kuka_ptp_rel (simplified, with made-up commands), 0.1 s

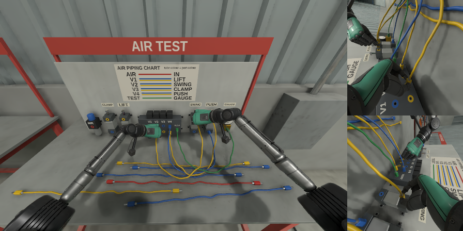R joints 45 34 -35 89 63 -52 -79, 642 -133 1007, 75 -4 -66, 4 100 -1, 1, tips 16 35 124, 20 58 126, 7 45 62, -10 43 55, -22 42 51. L joints 38 21 -30 78 60 -51 -90, 641 101 912, 70 0 -71, -1 100 -1, 4, tips 15 -33 124, 16 -58 125, 7 -45 63, -10 -43 56, -22 -42 51. Torso joints 318. Base. Head 0 30. Camera 116 0 1394, 84 0 -54, 0 -100 0

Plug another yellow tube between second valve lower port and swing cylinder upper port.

R: PTP_REL {A1 0.02, A2 -0.03, A3 -0.01, A4 -0.05, A5 0.00, A6 0.00, A7 -0.02}
R: GRIP(0.1)
L: PTP_REL {A1 0.02, A2 -0.01, A3 0.00, A4 -0.05, A5 0.02, A6 0.00, A7 -0.03}
L: GRIP(0.0)
